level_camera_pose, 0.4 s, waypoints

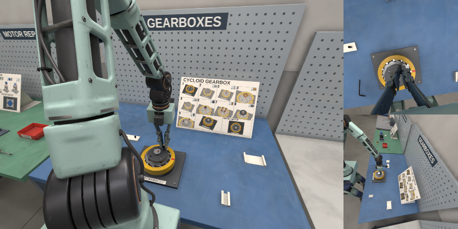R -49 467 502, 0 100 0, 98 0 -17, 9. Base. Camera 584, -2 54 84, 100 3 0
R488617375500600500598500483009 B500500500

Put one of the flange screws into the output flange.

R488618375500600500598500483000
